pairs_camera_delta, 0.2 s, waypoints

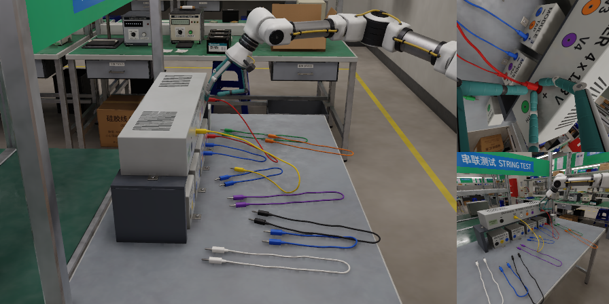R -59 -177 1628, -56 75 34, -83 -53 -20, 21, tips 0 -16 168, 18 9 199, -11 9 200. Base. Camera 1460, 0 -92 -40

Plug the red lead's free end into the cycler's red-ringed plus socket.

position x=+0 y=+0 z=+0 rotation rx=+0.0 ry=-0.2 rz=+0.0 grip=+8 thumb thumb_x=+0 thumb_y=+0 thumb_z=+0 index index_x=+0 index_y=+0 index_z=+0 middle middle_x=-10 middle_y=+3 middle_z=-2 | base forward=+0 left=+0 turn_left=+0.0
